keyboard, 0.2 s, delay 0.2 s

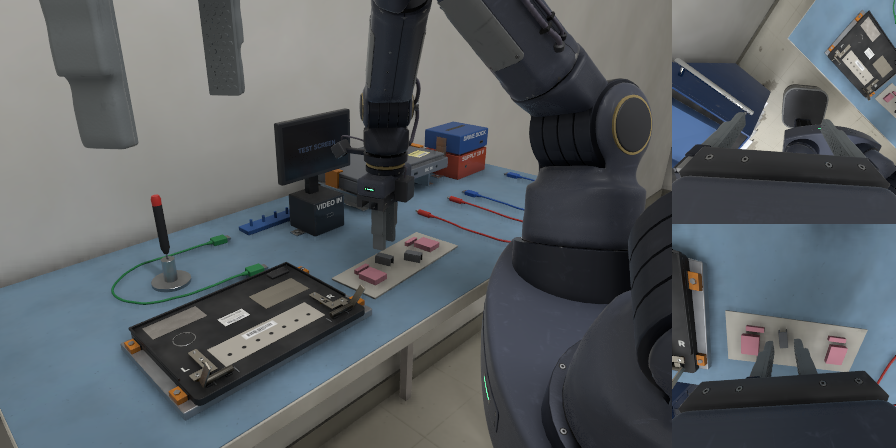R 73 384 807, 0 100 0, 51 0 86, 29. L -81 44 269, 0 100 0, 21 0 98, 110. Base. Camera 435, -1 40 92, 100 2 0

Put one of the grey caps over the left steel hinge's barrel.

R> f8 s1
